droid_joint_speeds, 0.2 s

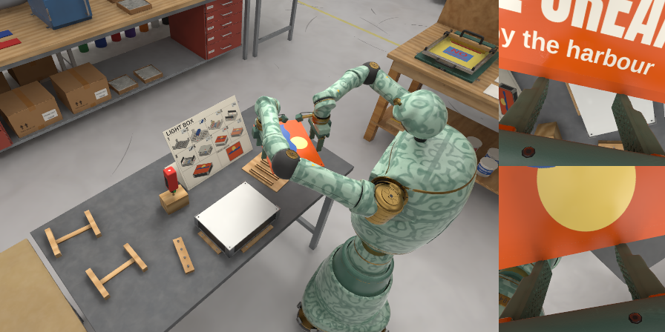R joints 108 17 -94 103 -110 107 0, 400 -24 306, -3 -2 -100, 77 -63 -1, 66. L joints 110 25 -103 77 -110 106 -113, 548 154 307, 1 2 -100, -77 63 1, 66. Torso joints 393. Base. Camera 22 1036 1305, 37 -57 -73, -80 -59 5

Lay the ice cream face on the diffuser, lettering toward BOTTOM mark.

[0.00, -0.04, -0.01, -0.05, 0.00, 0.00, -0.02, 0.40, -0.01, 0.01, 0.00, -0.03, 0.00, -0.01, -0.03, 0.40, 0.000, 0.001, 0.003, 0.01]
